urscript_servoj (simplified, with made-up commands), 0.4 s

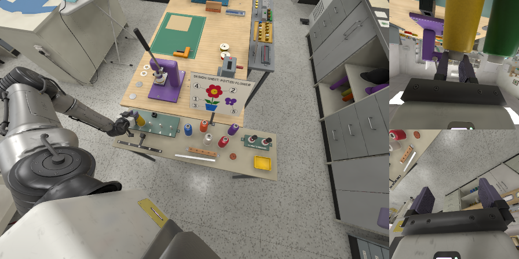R joints 132 71 -113 123 -69 98 -129, 384 -347 603, 0 0 -100, 0 -100 0, 94. L joints 44 82 -124 104 -43 -62 154, 264 583 159, 75 39 -54, -46 89 0, 25. Torso joints 669. Base. Head 39 69. Camera 203 35 894, 28 23 -93, 63 -77 0
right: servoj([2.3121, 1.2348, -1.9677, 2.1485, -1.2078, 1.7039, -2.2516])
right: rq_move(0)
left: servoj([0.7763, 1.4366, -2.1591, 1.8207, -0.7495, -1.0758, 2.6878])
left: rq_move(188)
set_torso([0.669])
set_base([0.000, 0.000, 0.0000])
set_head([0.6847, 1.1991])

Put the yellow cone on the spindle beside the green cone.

left: servoj([0.7678, 1.4252, -2.1581, 1.8087, -0.7517, -1.0819, 2.6992])
left: rq_move(200)
